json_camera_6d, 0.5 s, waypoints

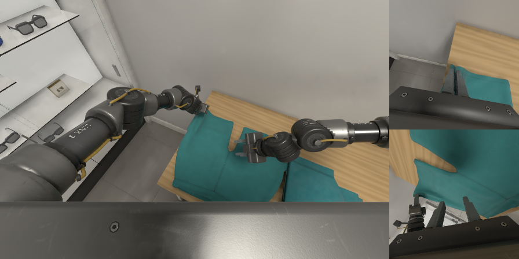R 190 79 664, -41 12 90, 9 99 -9, 42. L 41 -127 887, 27 -5 96, 90 37 -23, 4. Base. Head 0 58. Camera 757, 0 -53 -85
{"right": {"position": [0.190, 0.079, 0.664], "rotation": [0.908, -0.047, 0.416, 0.093, 0.991, -0.092], "gripper": 0.042}, "left": {"position": [0.041, -0.127, 0.887], "rotation": [0.343, -0.928, -0.144, 0.900, 0.368, -0.232], "gripper": 0.004}, "base": [0.000, 0.000, 0.000], "head": [0.001, 1.012]}

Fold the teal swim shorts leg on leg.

{"right": {"position": [0.133, 0.110, 0.665], "rotation": [0.933, -0.215, 0.289, 0.290, 0.924, -0.248], "gripper": 0.039}, "left": {"position": [0.041, -0.127, 0.888], "rotation": [0.343, -0.928, -0.144, 0.900, 0.369, -0.234], "gripper": 0.000}, "base": [0.000, 0.000, 0.000], "head": [0.001, 1.011]}
